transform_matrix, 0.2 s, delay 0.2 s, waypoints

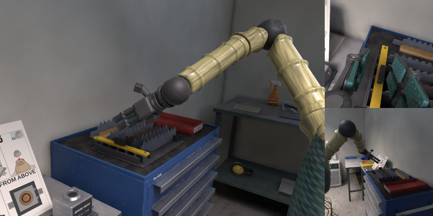R 733 -155 1110, 80 -9 -59, -12 -99 -2, 44. Base. Camera 264 624 1398, 38 -89 -25, -91 -41 7
matrix: 0.582 -0.125 0.804 0.733 -0.093 -0.992 -0.086 -0.155 0.808 -0.025 -0.589 1.110; gripper: 0.044
base: 0.000 0.000 0.000

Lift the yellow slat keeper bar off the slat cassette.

matrix: 0.608 -0.125 0.784 0.739 -0.079 -0.992 -0.097 -0.177 0.790 -0.003 -0.613 1.103
base: 0.000 0.000 0.001
